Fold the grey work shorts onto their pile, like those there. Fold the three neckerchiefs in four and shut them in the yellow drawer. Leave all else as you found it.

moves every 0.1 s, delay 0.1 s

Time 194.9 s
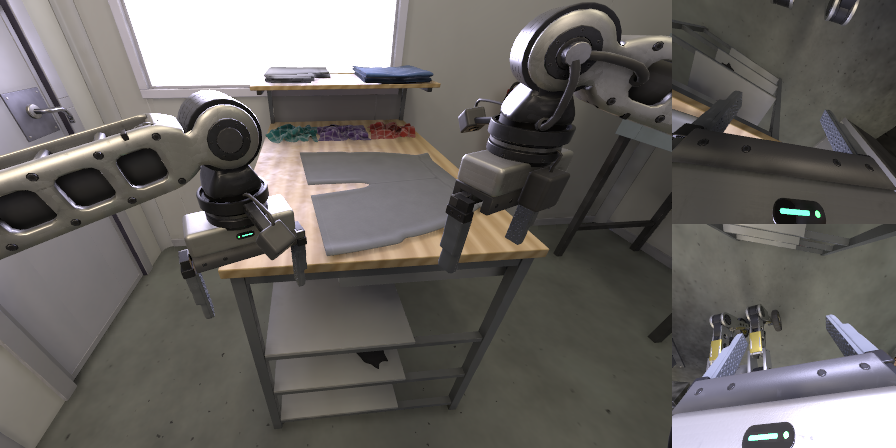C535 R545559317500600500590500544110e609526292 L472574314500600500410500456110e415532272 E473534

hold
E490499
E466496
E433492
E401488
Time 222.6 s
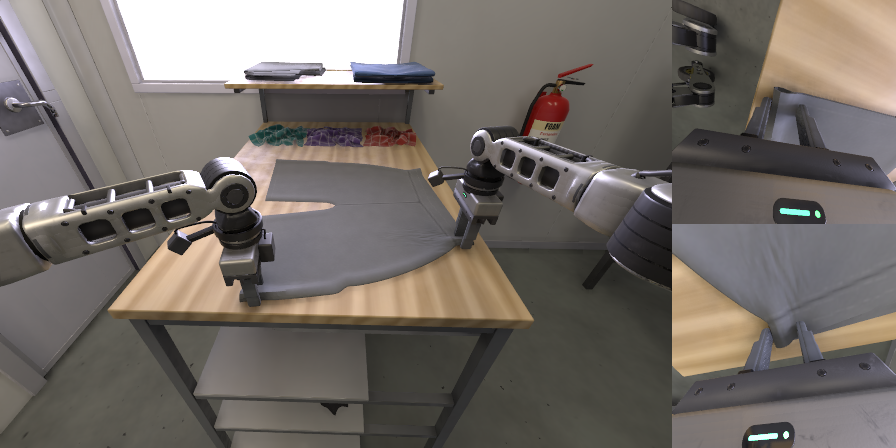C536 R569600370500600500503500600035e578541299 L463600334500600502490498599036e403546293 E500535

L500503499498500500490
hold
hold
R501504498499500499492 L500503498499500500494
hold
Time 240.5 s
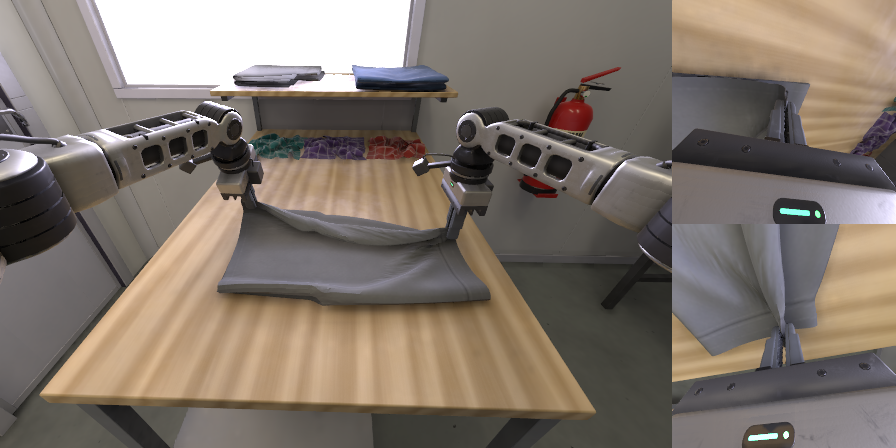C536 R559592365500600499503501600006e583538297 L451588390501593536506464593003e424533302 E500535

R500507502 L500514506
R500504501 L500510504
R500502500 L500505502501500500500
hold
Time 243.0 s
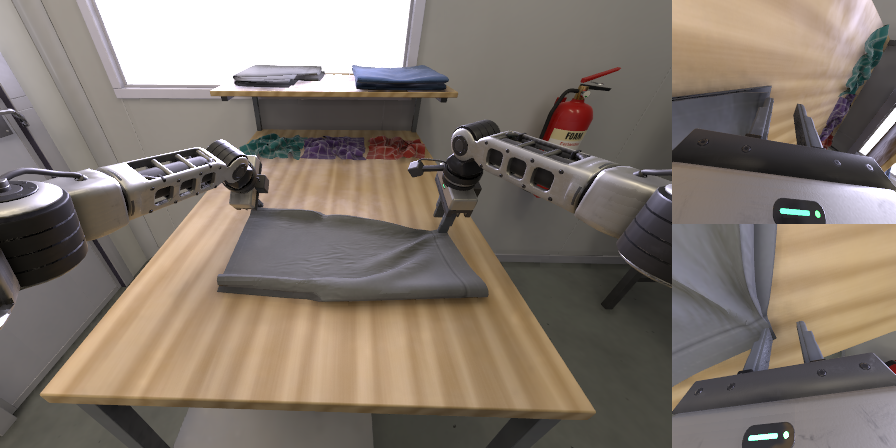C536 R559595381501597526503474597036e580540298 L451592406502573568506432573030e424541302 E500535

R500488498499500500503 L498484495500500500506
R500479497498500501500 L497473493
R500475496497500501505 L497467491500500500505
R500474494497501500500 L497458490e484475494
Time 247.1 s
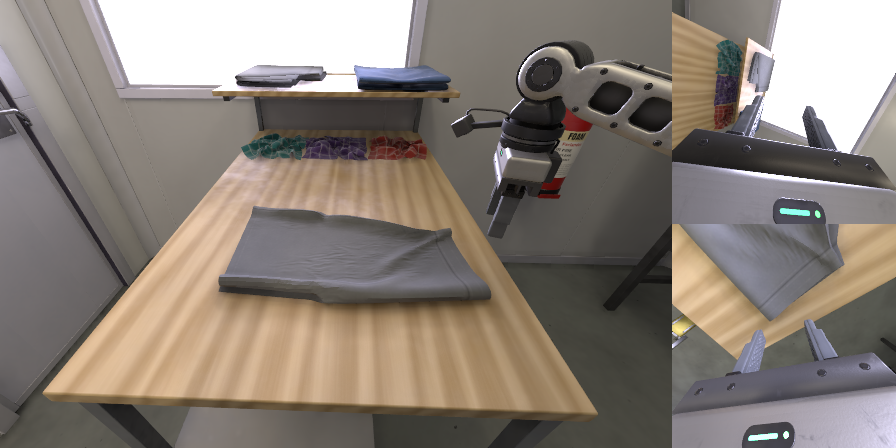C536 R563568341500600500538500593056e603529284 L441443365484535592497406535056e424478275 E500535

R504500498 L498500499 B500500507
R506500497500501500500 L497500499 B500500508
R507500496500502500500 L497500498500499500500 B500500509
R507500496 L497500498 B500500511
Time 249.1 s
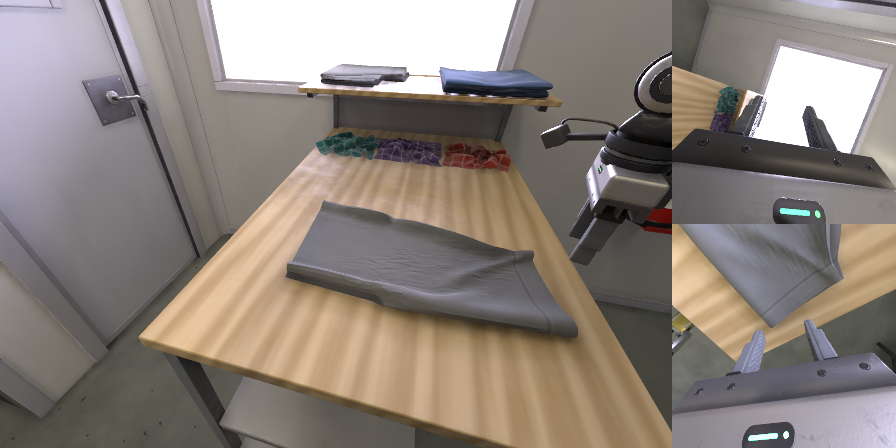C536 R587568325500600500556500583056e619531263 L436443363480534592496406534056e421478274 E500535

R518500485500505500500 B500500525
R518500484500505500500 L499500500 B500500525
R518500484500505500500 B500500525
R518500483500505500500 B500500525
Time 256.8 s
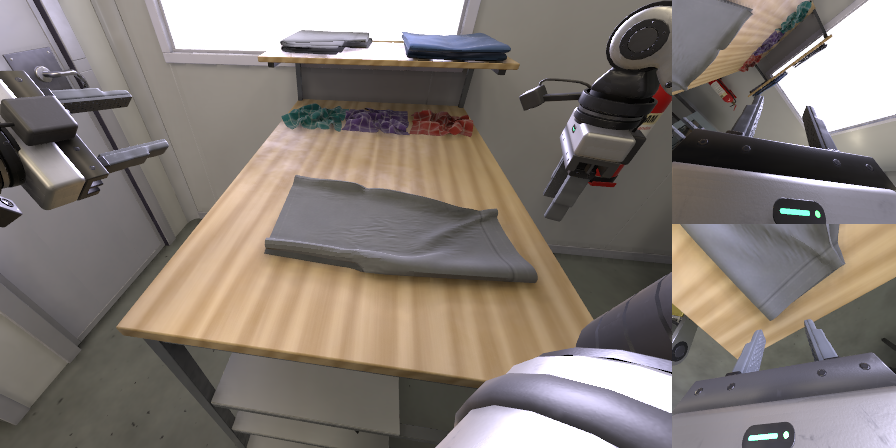C541 R582566336500600500548500588056e615535276 L444535332547515587443430543056e380529223 E466540

L552514443493520476500
L543507447494518478500
L535502453495515482500e498513489
L526499462496512486500e499513491
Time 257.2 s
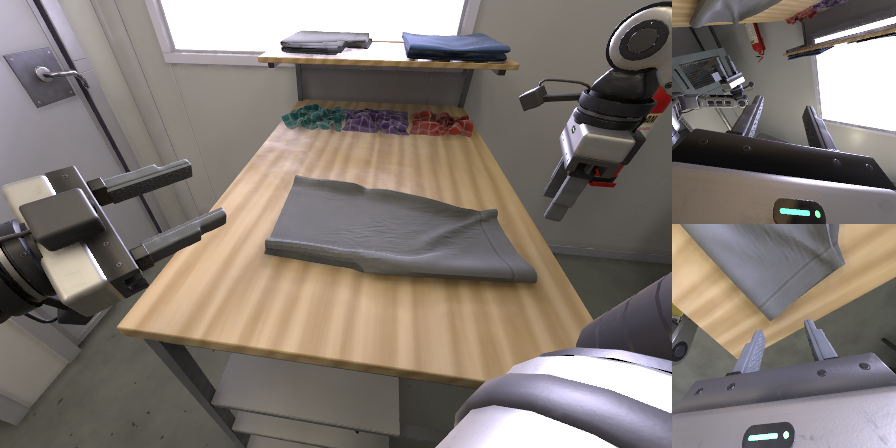C541 R582566336500600500548500588056e615535276 L467542308573500568438457566056e378539217 E466540

L518498472497509490500e500506495
L510498483498506493500e500502497
L504499493499503497500e500501499
hold
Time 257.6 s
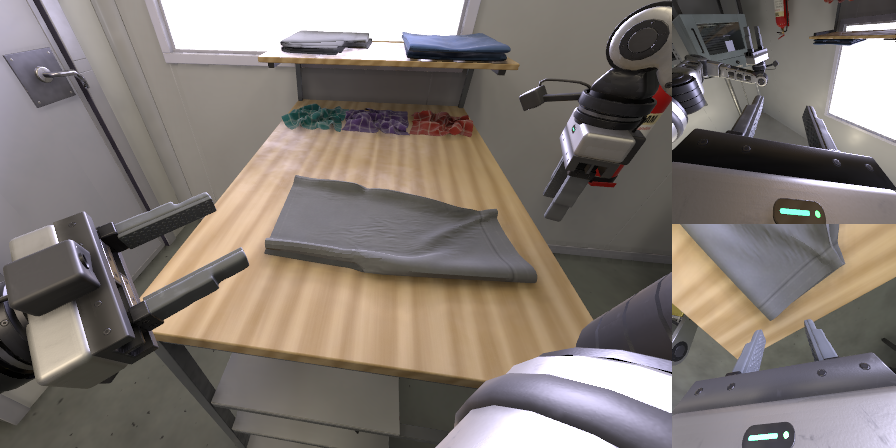C541 R582566336500600500548500588056e615535276 L475541295581490558442471576056e378543214 E466540

hold
hold
hold
L500500500
Le501510498
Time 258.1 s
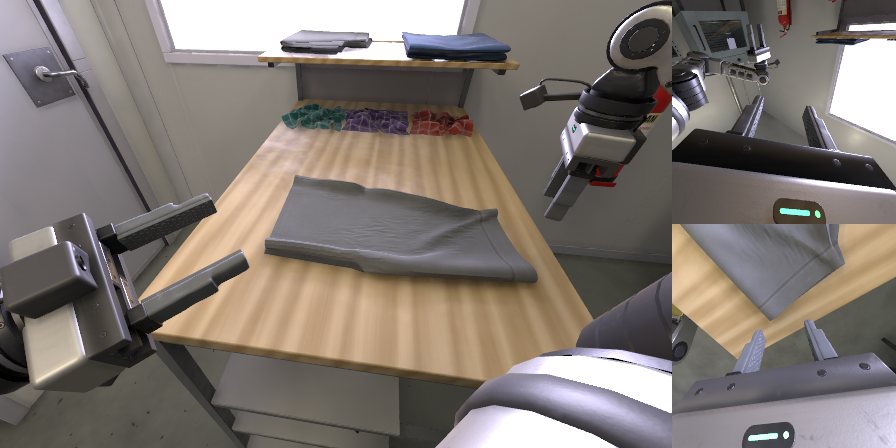C541 R582566336500600500548500588056e615535276 L475541295581490557443471577056e378542214 E466540

hold
Le502510499
Le502510499
hold
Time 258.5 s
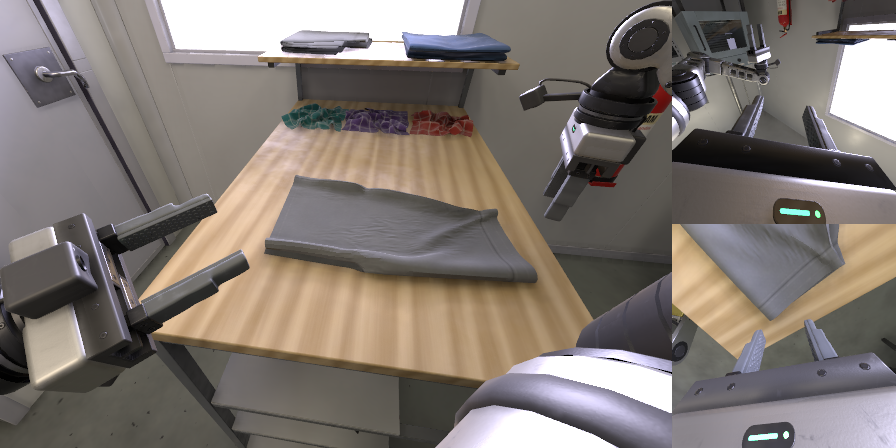C541 R582566336500600500548500588056e615535276 L475541295581490557443471577056e378546213 E466540

Le502508499
hold
Le502508499
hold
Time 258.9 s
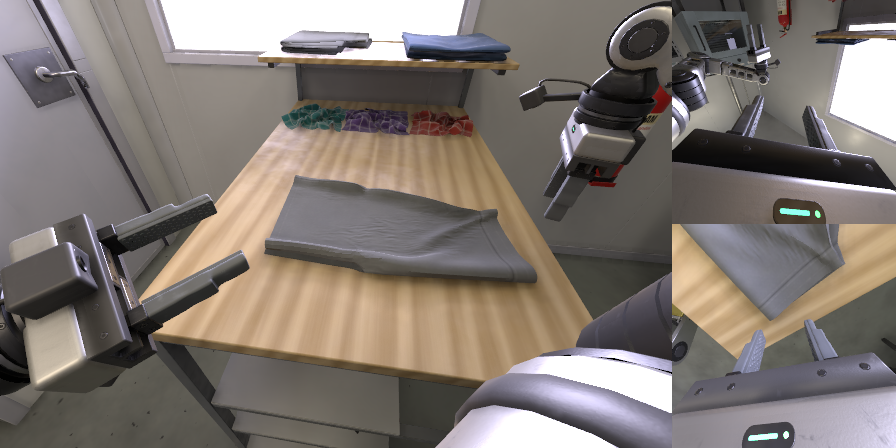C541 R582566336500600500548500588056e615535276 L475541295581490557443471577056e379549213 E466540

Le502507500
hold
Le502508499
hold
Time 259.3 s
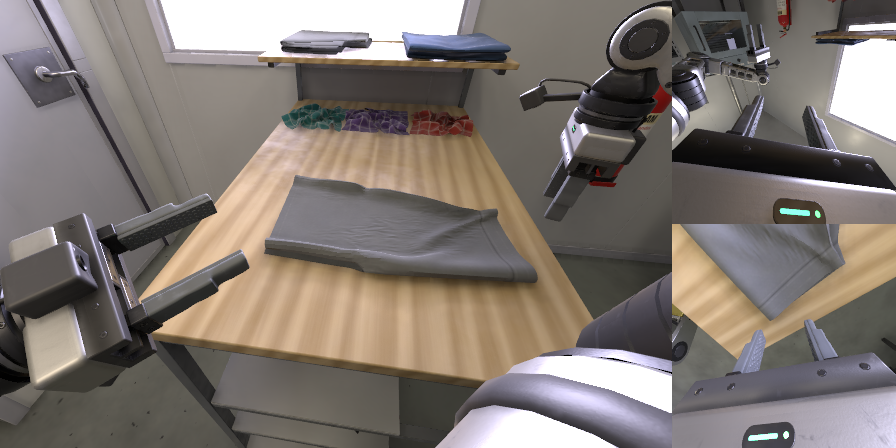C541 R582566336500600500548500588056e615535276 L475541295581490557442471577056e379552213 E466540

Le503509499
Le503510499
L500501500e503511499
Le504511499
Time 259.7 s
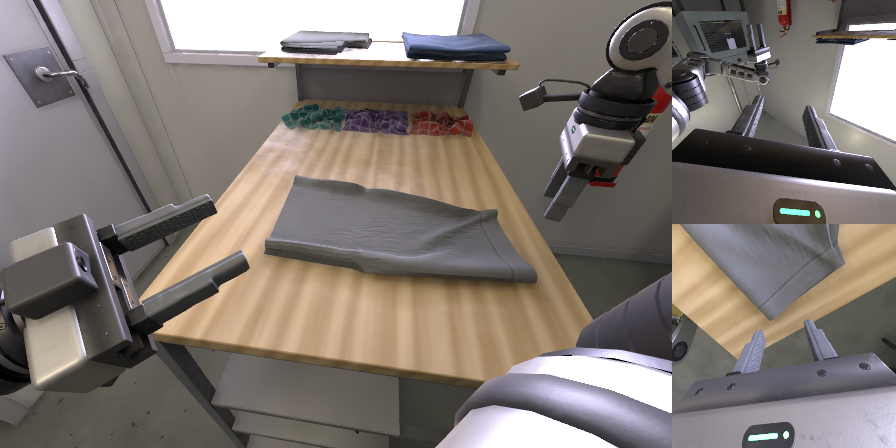C541 R582566336500600500548500588056e615535276 L475541295581490557442471577056e380556212 E466540

Le505513499
Le506516499
Le508520499
Le509520499
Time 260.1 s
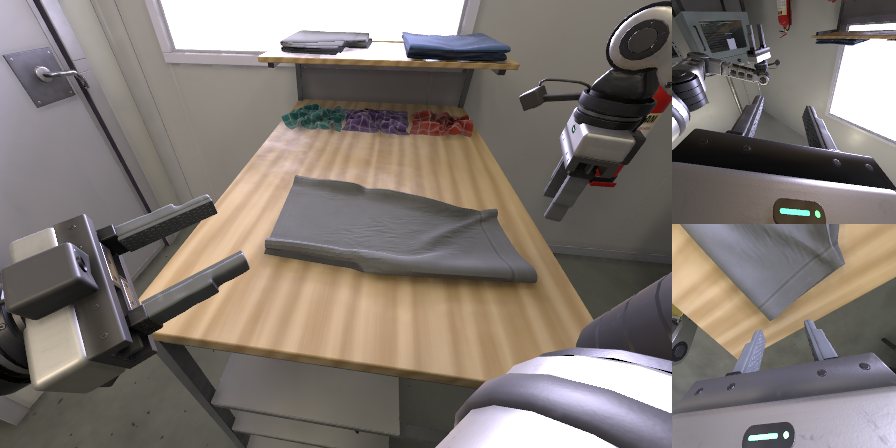C541 R582566336500600500548500588056e615535276 L475541295581490557443471577056e382561212 E466540

hold
hold
hold
R500500500500497500500
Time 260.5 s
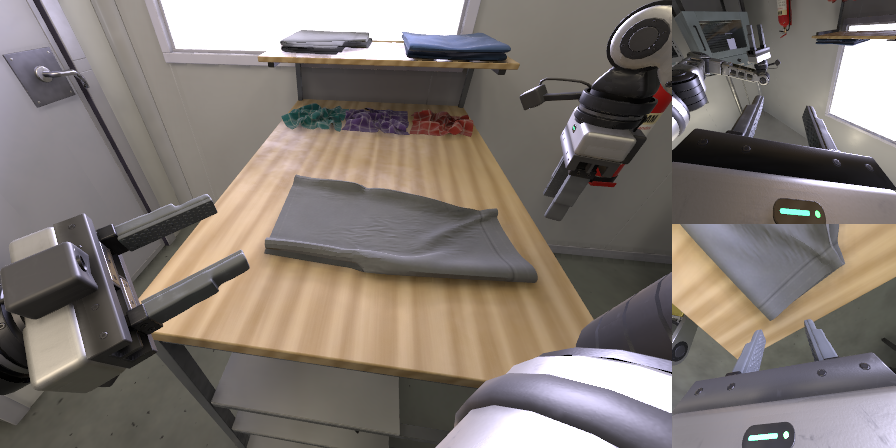C541 R582566336500600500548500588056e615535277 L475541295581490557443471577056e384566211 E466540

R500500501500494500500e501494499
R500500502500491500500
R500501503500488500500e499490497
R499501504501485501500e500489498
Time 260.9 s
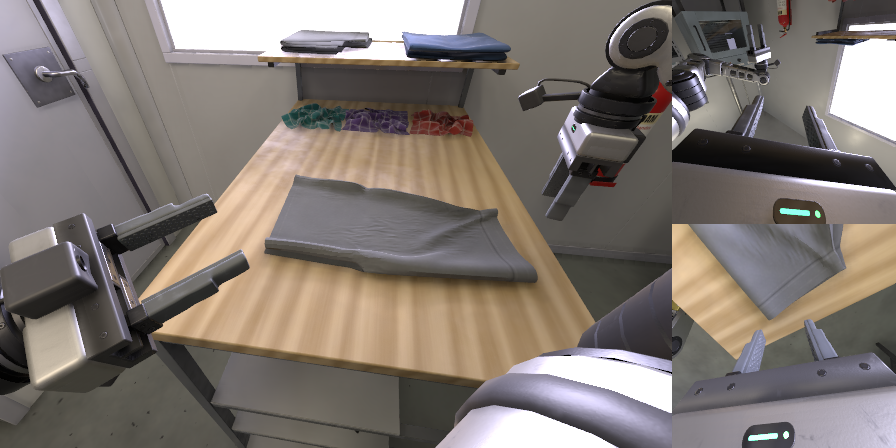C541 R582566336500600500541500591056e615534276 L475541295581490557443471577056e384566211 E466540

R499501504501483501500e500489498
R499501504501482500500e500489498
R499502504501482500500e499489500
R499503504500482500500
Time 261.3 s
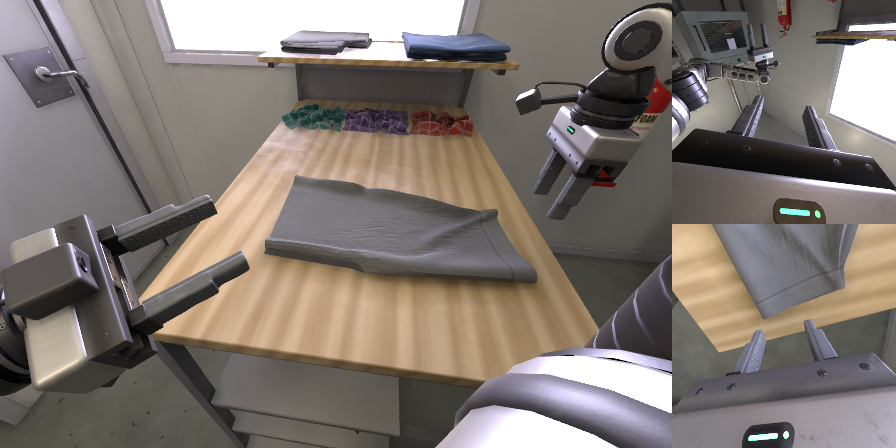C541 R582566338499600501517499598056e615529276 L475541295581490557442471577056e384566211 E466540

R500503504500482500500
R499504504501482501500
R499504504501482501503
R499504504501482500500
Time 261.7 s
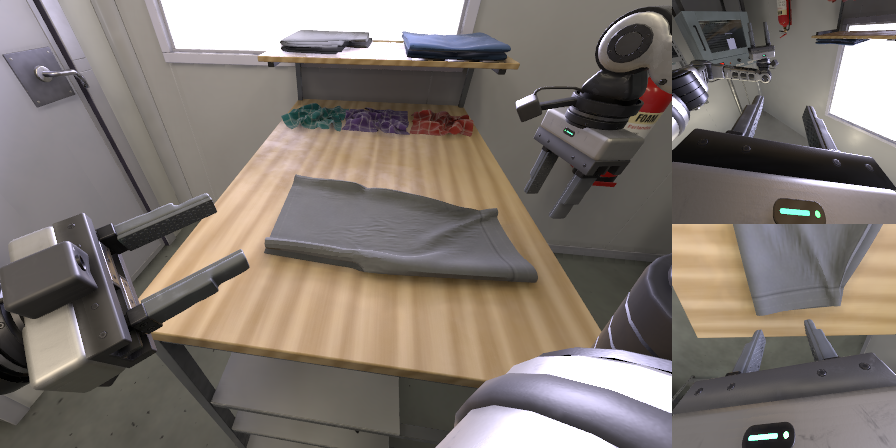C541 R581568340498600501491499600056e615527276 L475541295581490557442471577056e384566211 E466540

R499505504501482500500
R499505504500482500500
R500505504500482500500
R500506504501482501500
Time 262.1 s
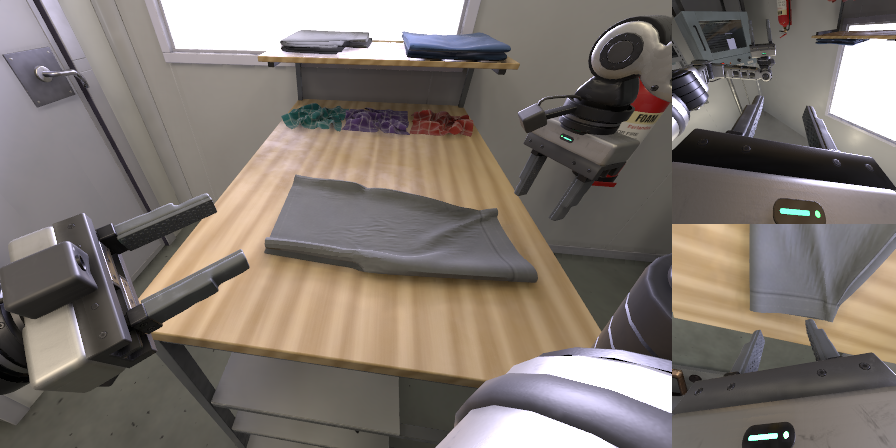C541 R581569341498600501464498593059e615528278 L475541295581490557443471577056e384566211 E466540

R499507503501482501500
R499507503501482500500
R499507504500482500500
R499507504500482500500
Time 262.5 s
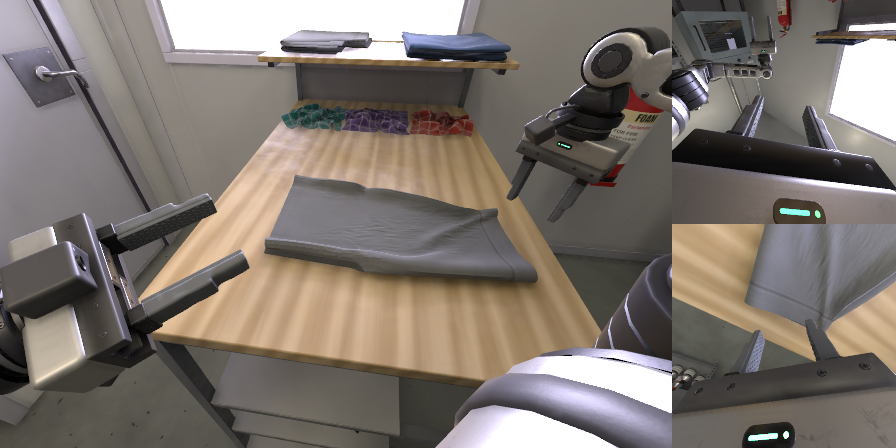C541 R581572343497600501441497580059e615528278 L475541295581490557442471577056e384566211 E466540

R499508504501482501500e500504502
R499508504501482501500e500505502
R499509504501482500500
R499509504501482500500
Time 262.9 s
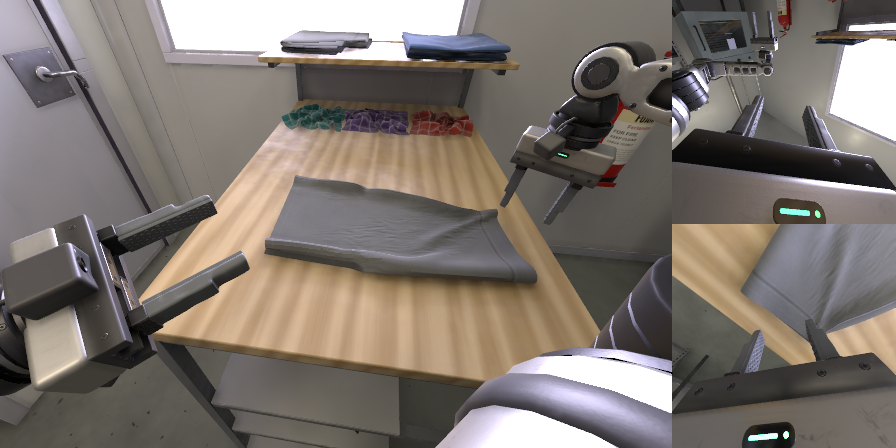C541 R580576345495600501421496562059e614529280 L475541295581490557443471577056e385566211 E466540

R500509503501482500500
R500510503500482500500
R499511504501482501500
R499515505501482501500
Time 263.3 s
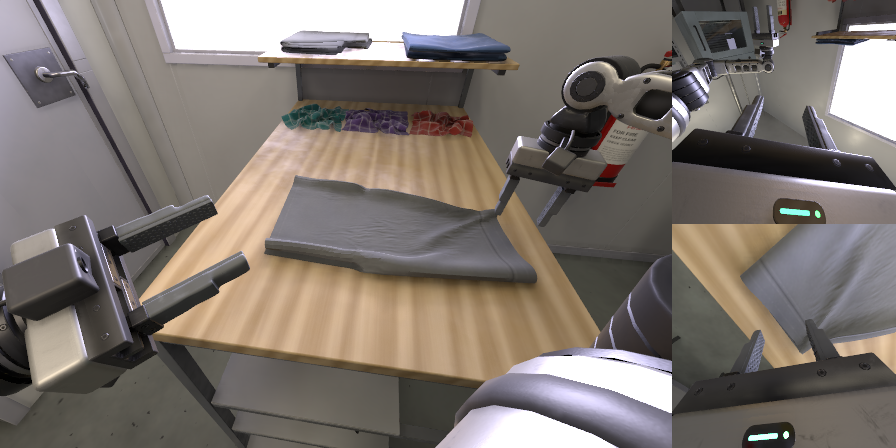C541 R580580346495600501408495538059e614529281 L475541295581490557443471577056e385566211 E466540

R499520504501482501500
R499522503501484501500
R499522502501487501500
R500520501501493500500
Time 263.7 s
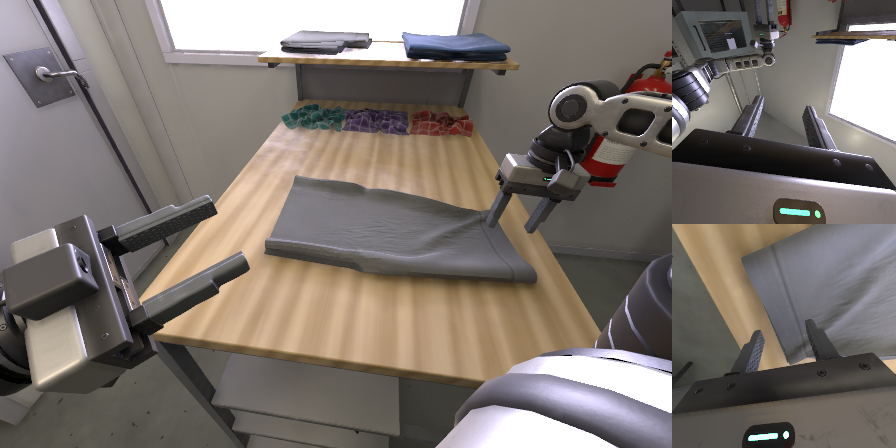C541 R580588348493600500401494513059e614529282 L475541295581490557443471577056e385566211 E466540

R500517501
R500509500
R500503500500500500500
hold
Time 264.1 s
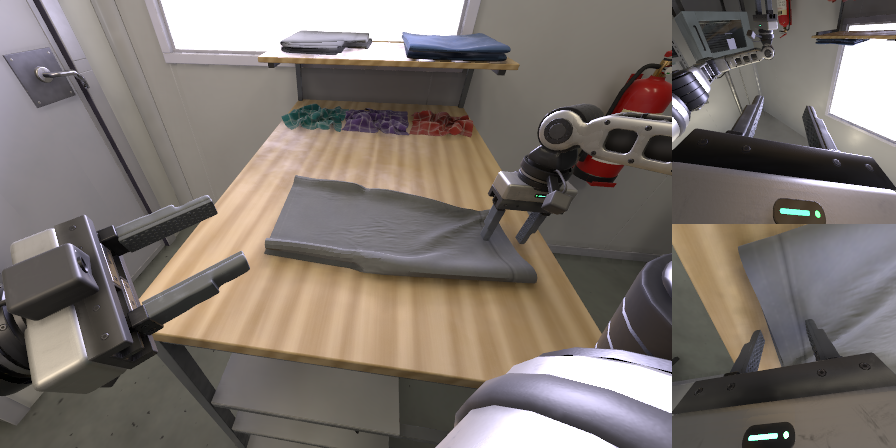C541 R579595348493600501400493507059e613529283 L475541295581490557443471577056e385566211 E466540

hold
R499502500
R498505500
R498506500
R498506500
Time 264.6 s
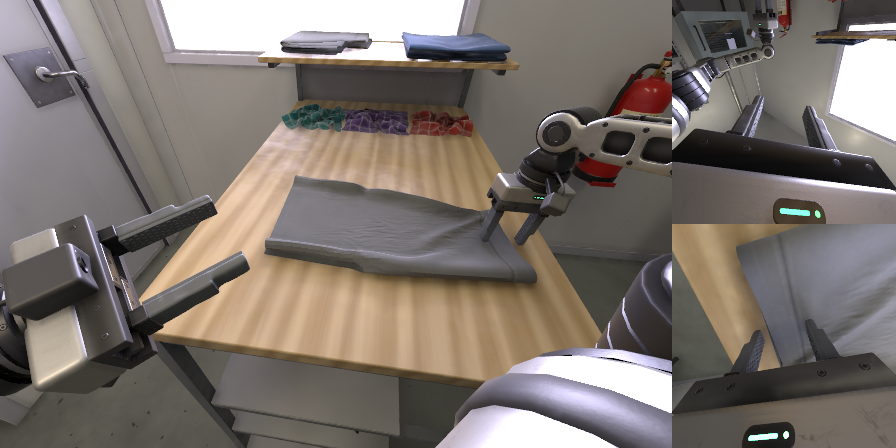C541 R579596348493600500400493507059e613529283 L475541295581490557443471577056e385566211 E466540

R498506501
R498506501
R499504500
hold
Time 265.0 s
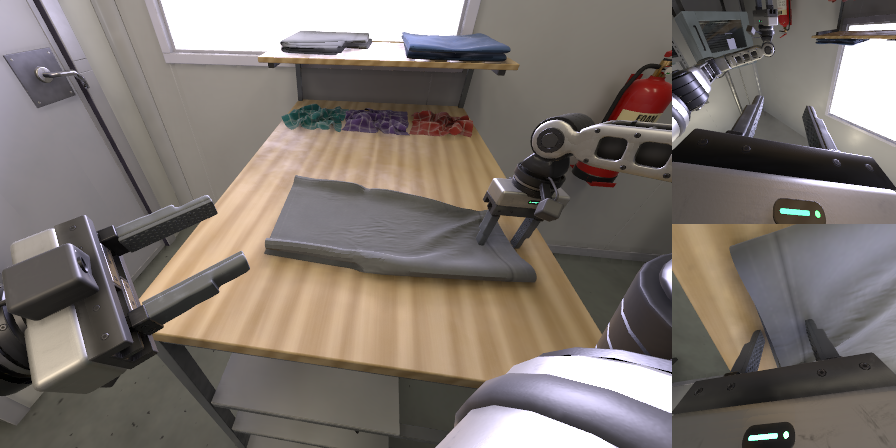C541 R578598348493600501400493507058e613529284 L475541295581490557442471577056e385566211 E466540

hold
R500503500500500500494
R500502500500500500487
hold
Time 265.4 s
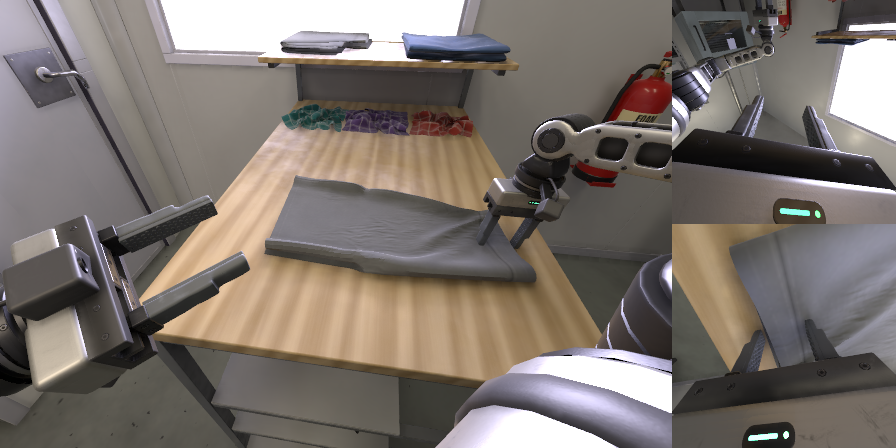C541 R578598348492600501401492507047e613529284 L475541295581490557442471577056e385566211 E466540

R501503500499500499490
hold
R502503499500500499491
R502503499
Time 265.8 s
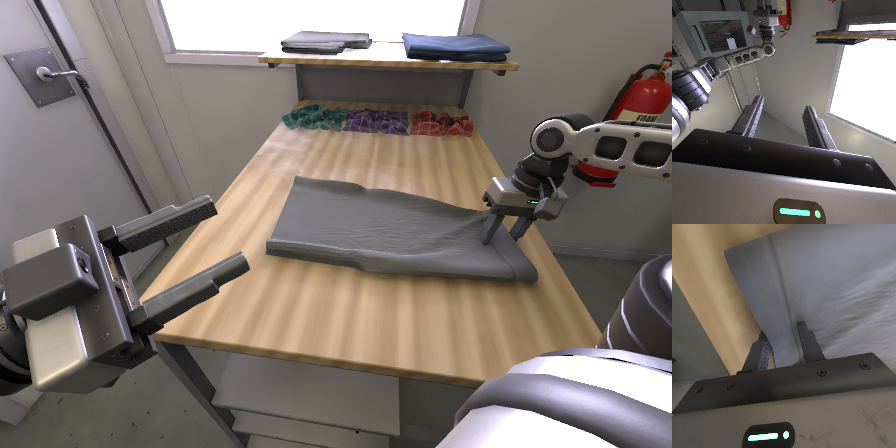C541 R578598349492600501401492507031e613529285 L475541295581489557442471577056e385566211 E466540

R502504499499500499492
hold
R502504500499500499490
R502504499500500499490
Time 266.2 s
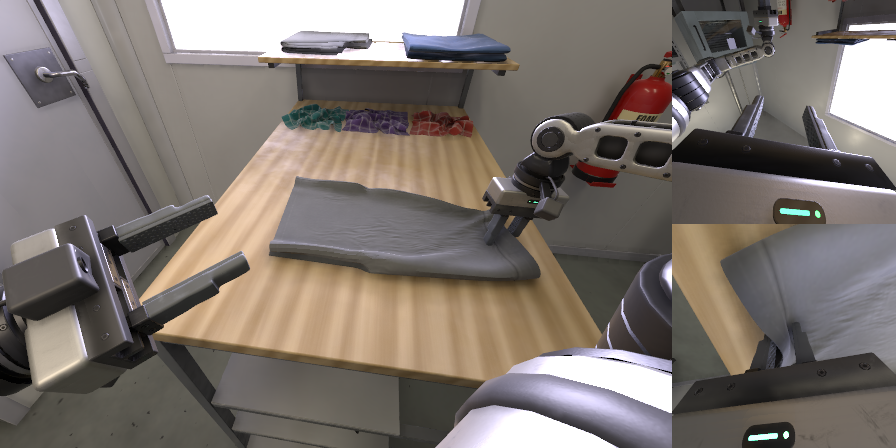C541 R578597349492600501400492506018e613529284 L475541295581489557442471577056e385566211 E466540

R502505499500500499492
hold
hold
hold
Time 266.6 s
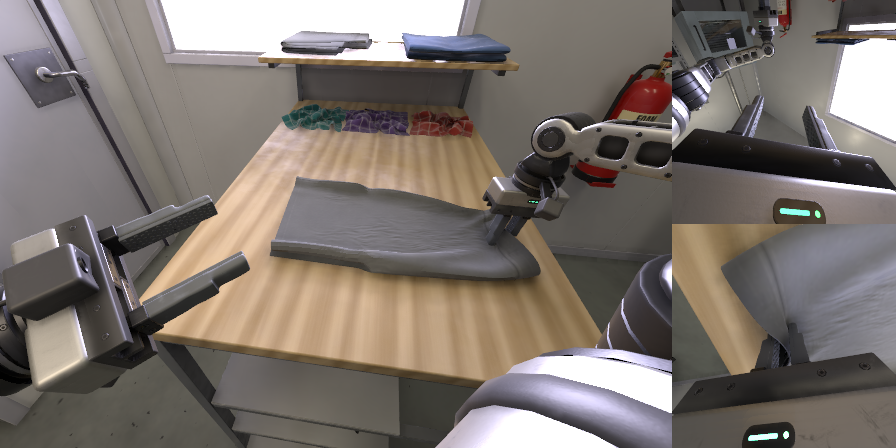C541 R578597349492600501400492506014e613529284 L475541295581489557442471577056e385566211 E466540

R502505499499500499493
R502505500499500499493
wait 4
R501501499
R500496499e500503500
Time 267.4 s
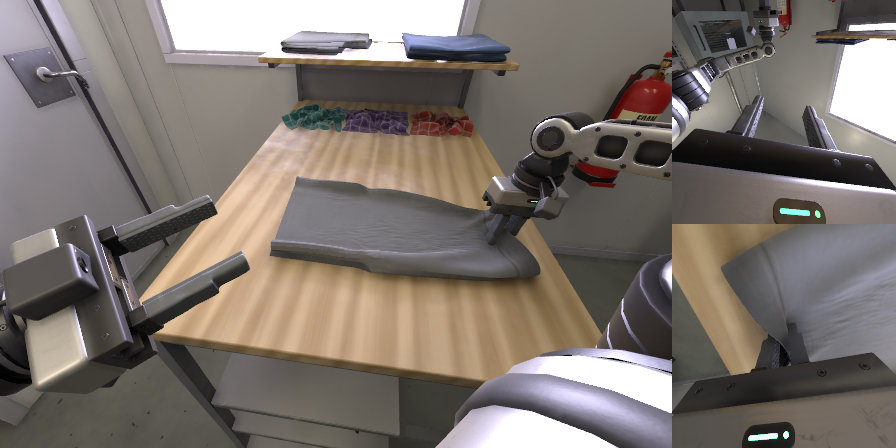C541 R578597349493600501400493506014e613529284 L475541295581489557442471577056e385566211 E466540

R497490500e500503500
R494483500e500503501
R491477500 L500500500
R490475501
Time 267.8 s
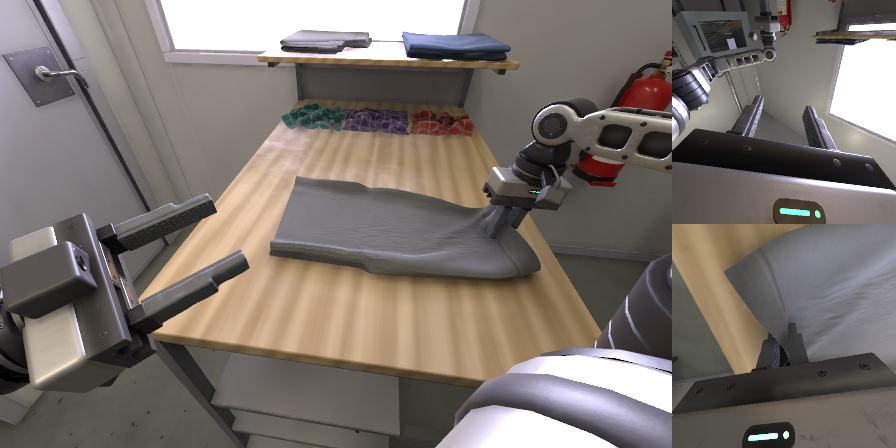C541 R576592348493600501400493506013e613530284 L475541295581490557443471577056e384566211 E466540

R488475501
R487475501500500499500
R485475501
R484476501500500499500
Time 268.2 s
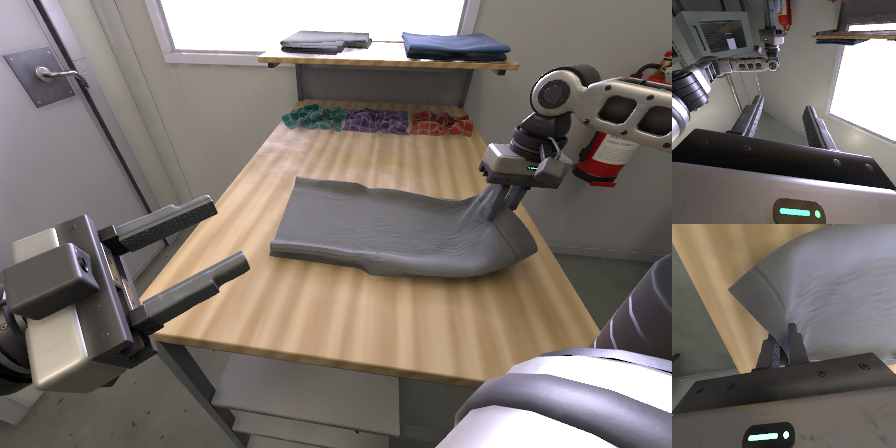C541 R571581349494600501400494506013e612530287 L475541295581490557443471577056e385566211 E466540

R484476501499500498500
R483476501
R482477502500500498500
R481479501500500498500
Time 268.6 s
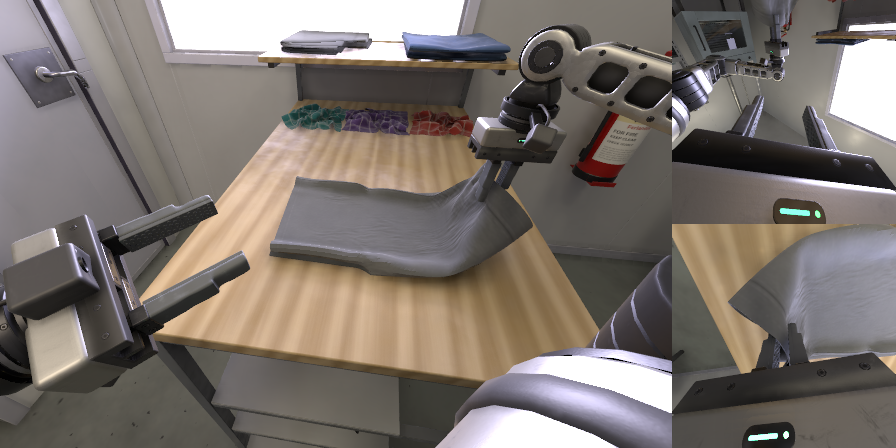C541 R563570349497600500400497507013e609531295 L475541295581490557442471577056e385566211 E466540

R480480501500500498500
R480480502
R480482502500500499500
R479484501500500498500
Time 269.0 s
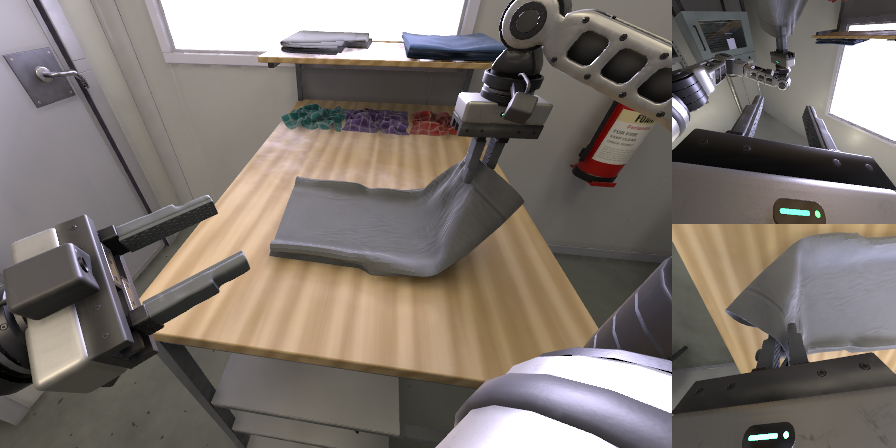C541 R554561350499600500400499507013e603531303 L475541295581490557442471577056e385566211 E466540

R478485501500500498500
R478486502499500498500
R479489502499500498500e483494518 Le500501500
R479490502500500498500e484488514
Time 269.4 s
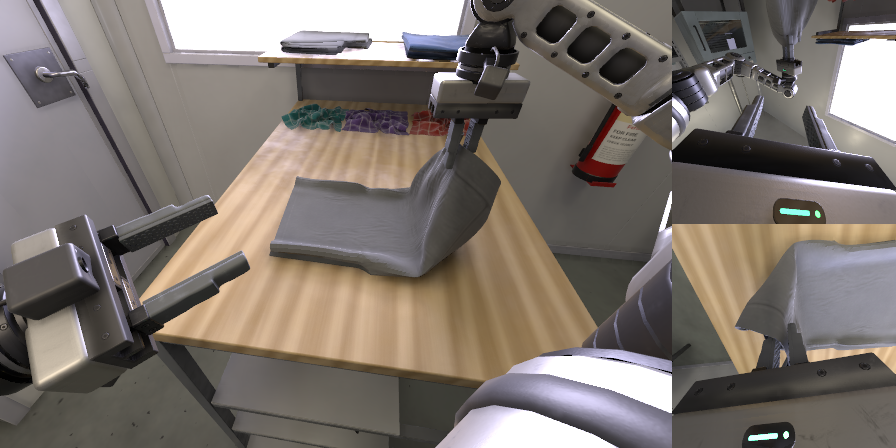C541 R546556351502600499400502507013e598531310 L475541295581490557442471577056e385566211 E466540

R479488502501500498500e485486513
R477488502500500498500e484486513
R475490502500500498500e481486514
R473490502500500498500e479486514
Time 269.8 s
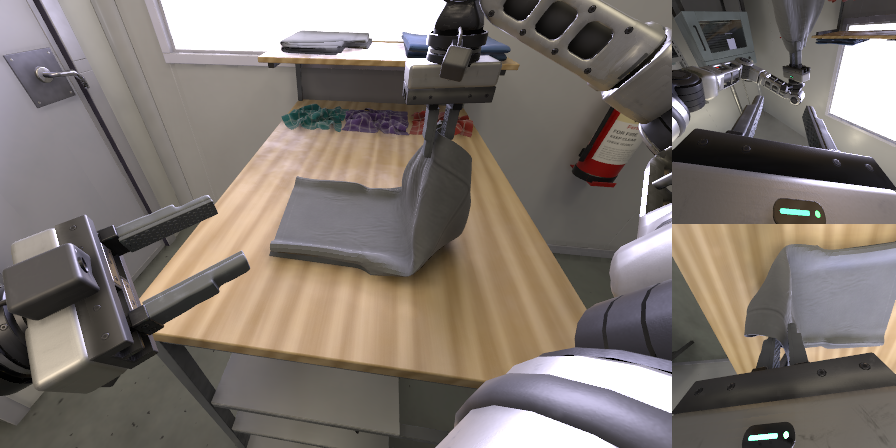C541 R536551352505600500400505507013e591526316 L475541295581490557443471577056e385566211 E466540

R474491502
R476493502500500499500
R480495501500500499500
R485497501500500499500
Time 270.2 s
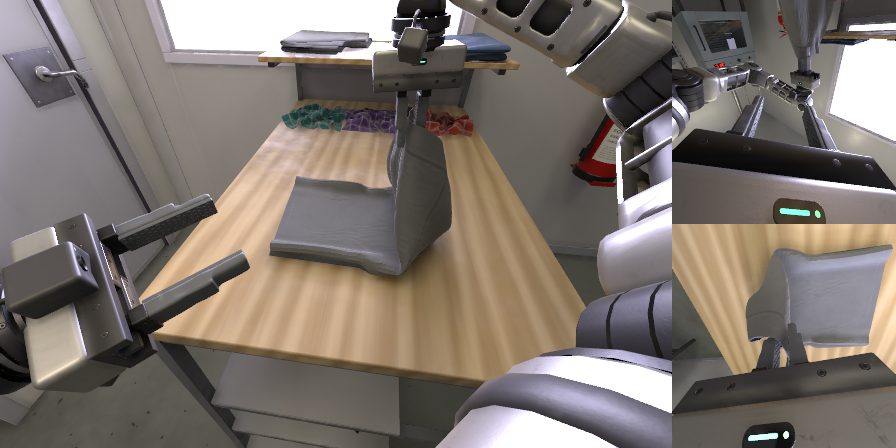C541 R526548353508600500401508507013e582520322 L475541295581490557442471577056e385566211 E466540

R491498501e494493502
hold
hold
hold
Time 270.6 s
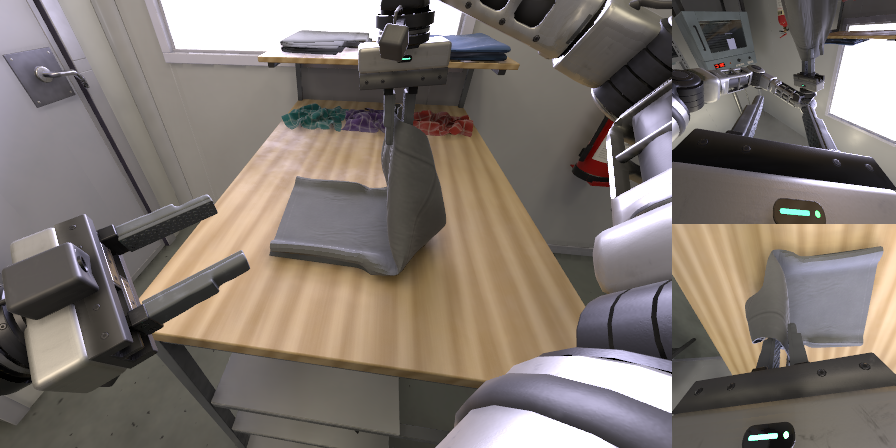C541 R523547353508600500401508507013e579518324 L475541295581490557443471577056e385566211 E466540

hold
hold
hold
hold
